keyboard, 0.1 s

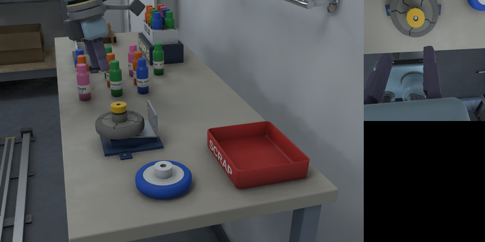R -150 257 782, 22 97 -5, 48 -15 -86, 44. Camera 435, 0 43 90, 100 0 0

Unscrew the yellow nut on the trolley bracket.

> d11 f10 s1 i1 j3
